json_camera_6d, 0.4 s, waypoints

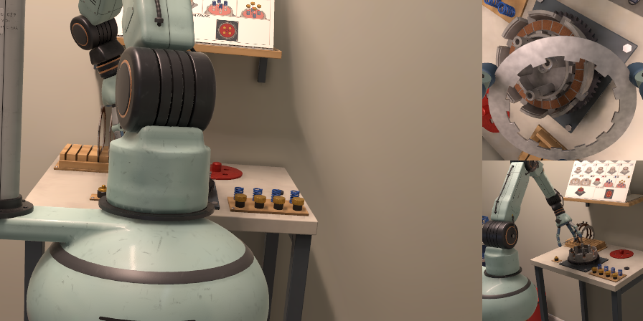R -214 -52 1418, 37 89 26, -93 38 3, 131, tips 0 -74 148, 64 37 149, -64 37 149. Base. Camera 431, 9 -97 -24
{"arm": {"position": [-0.214, -0.052, 1.418], "rotation": [0.074, 0.251, -0.965, -0.926, 0.376, 0.027], "gripper": 0.131, "thumb": [0.000, -0.074, 0.148], "index": [0.064, 0.037, 0.149], "middle": [-0.064, 0.037, 0.149]}, "base": [0.000, 0.000, 0.000]}

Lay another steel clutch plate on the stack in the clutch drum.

{"arm": {"position": [-0.183, -0.047, 1.425], "rotation": [-0.207, 0.251, -0.946, -0.964, 0.112, 0.241], "gripper": 0.116, "thumb": [0.000, -0.059, 0.151], "index": [0.043, 0.024, 0.153], "middle": [-0.042, 0.026, 0.152]}, "base": [0.000, 0.000, 0.000]}
